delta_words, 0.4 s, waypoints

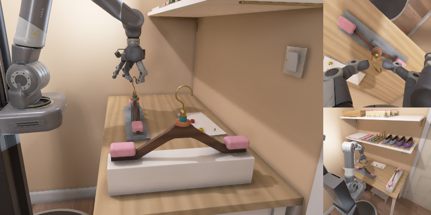R -128 265 1176, 0 100 0, -68 0 73, 31, tips 0 -32 156, 30 124 157, 0 23 160, -30 125 157. Base. Camera 470, 1 32 95, 100 -2 0

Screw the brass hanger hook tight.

R down 6 ccw 3 close 21t500514502i500500500m500493500r500499500 B500500500
